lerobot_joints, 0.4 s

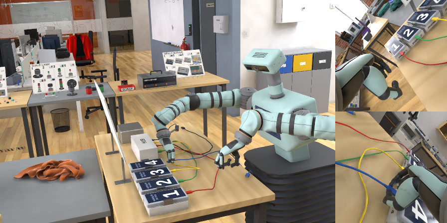R joints 100 37 -78 61 144 -71 -30, 614 -7 34, -4 2 -100, 6 100 2, 2, tips 13 28 91, 15 49 92, 6 38 52. L joints 74 103 -47 123 103 -76 70, 500 334 132, 0 0 -100, -100 0 0, 14, tips 14 -21 90, 14 -58 92, 5 -36 63. Torso joints 160. Base. Camera 1007 1390 696, -26 -93 -28, -96 28 -5
{"right_j1.pos": 99.8, "right_j2.pos": 37.2, "right_j3.pos": -78.2, "right_j4.pos": 61.3, "right_j5.pos": 143.8, "right_j6.pos": -71.2, "right_j7.pos": -30.4, "right_grip.pos": 3, "right_thumb_x.pos": 13.2, "right_thumb_y.pos": 28.2, "right_thumb_z.pos": 90.7, "right_index_x.pos": 15.2, "right_index_y.pos": 48.8, "right_index_z.pos": 92.0, "right_middle_x.pos": 5.6, "right_middle_y.pos": 37.6, "right_middle_z.pos": 52.5, "left_j1.pos": 74.0, "left_j2.pos": 103.0, "left_j3.pos": -47.4, "left_j4.pos": 123.1, "left_j5.pos": 102.9, "left_j6.pos": -76.3, "left_j7.pos": 70.1, "left_grip.pos": 17, "left_thumb_x.pos": 14.4, "left_thumb_y.pos": -20.6, "left_thumb_z.pos": 90.4, "left_index_x.pos": 14.1, "left_index_y.pos": -58.3, "left_index_z.pos": 91.6, "left_middle_x.pos": 5.4, "left_middle_y.pos": -36.2, "left_middle_z.pos": 62.7, "t1.pos": 160.0, "forward.pos": 0.0, "left.pos": 0.0, "turn_left.pos": 0.0}

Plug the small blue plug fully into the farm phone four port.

{"right_j1.pos": 99.8, "right_j2.pos": 36.8, "right_j3.pos": -78.0, "right_j4.pos": 60.4, "right_j5.pos": 143.8, "right_j6.pos": -71.5, "right_j7.pos": -30.8, "right_grip.pos": 0, "right_thumb_x.pos": 16.6, "right_thumb_y.pos": 44.5, "right_thumb_z.pos": 81.3, "right_index_x.pos": 19.2, "right_index_y.pos": 32.7, "right_index_z.pos": 80.5, "right_middle_x.pos": 5.6, "right_middle_y.pos": 37.6, "right_middle_z.pos": 52.4, "left_j1.pos": 74.0, "left_j2.pos": 102.9, "left_j3.pos": -47.4, "left_j4.pos": 123.0, "left_j5.pos": 102.9, "left_j6.pos": -76.3, "left_j7.pos": 70.0, "left_grip.pos": 17, "left_thumb_x.pos": 14.5, "left_thumb_y.pos": -20.2, "left_thumb_z.pos": 91.3, "left_index_x.pos": 14.0, "left_index_y.pos": -58.4, "left_index_z.pos": 91.5, "left_middle_x.pos": 5.4, "left_middle_y.pos": -36.3, "left_middle_z.pos": 62.8, "t1.pos": 160.1, "forward.pos": 0.0, "left.pos": -0.2, "turn_left.pos": 0.0}
